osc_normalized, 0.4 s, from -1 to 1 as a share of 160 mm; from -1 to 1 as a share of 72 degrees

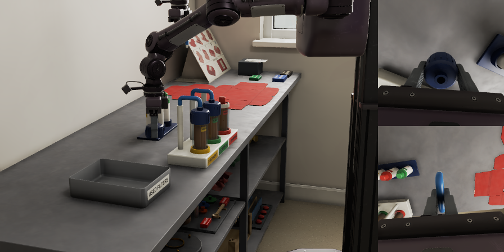R 539 -364 302, 0 0 -100, -30 -95 0, 11. L 594 52 61, -1 0 -100, 8 -100 0, 57. Base. Camera 375 1831 582, 6 -96 -27, -100 -6 -1

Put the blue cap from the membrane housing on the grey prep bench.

[0.000, 0.000, 0.000, 0.000, 0.000, 0.000, 0.99, -0.001, -0.002, -0.242, 0.001, 0.003, -0.028, 0.15, 0.000, 0.000, 0.000]
